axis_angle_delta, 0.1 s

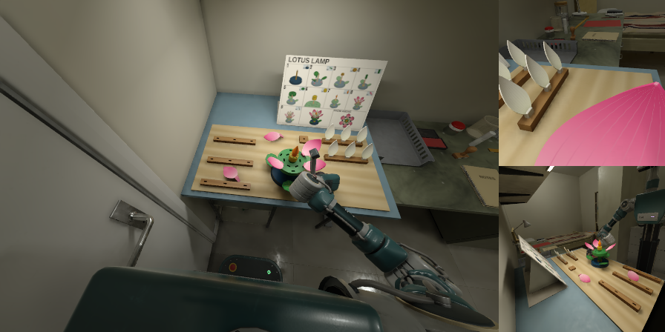R 478 -246 31, 64 -4 -77, -4 -100 1, 4, tips 15 33 124, 16 60 126, 7 43 70, -10 40 62, -21 39 56. Base. Head 7 58. Camera 121 4 619, 53 6 -85, 11 -99 0

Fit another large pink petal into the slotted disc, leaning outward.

position: -0.4 -0.7 1.1; rotation: 0.55 0.83 0.09 0.1; gripper: 0.0; thumb: 0.1 0.6 -0.1; index: 0.1 -0.7 -0.2; middle: 0.0 0.0 -0.3; ring: 0.0 0.0 -0.3; little: 0.1 0.0 -0.1
base: 0.0 0.0 0.0
